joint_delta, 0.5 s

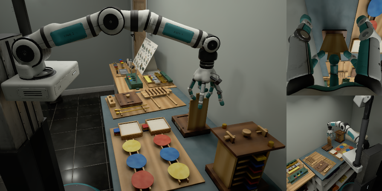R joints -3 65 43 0 71 -140, 796 43 222, 1 0 -100, -80 60 0, 84, tips 0 -92 146, 86 -28 147, 21 30 146, 12 -17 93, -35 -11 147. Torso joints 870. Base. Camera 549 -813 647, -3 90 -44, 100 3 -1

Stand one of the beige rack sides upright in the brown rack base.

R487500502498504513501t500501500m500500500r500500500l500500500 B500500500
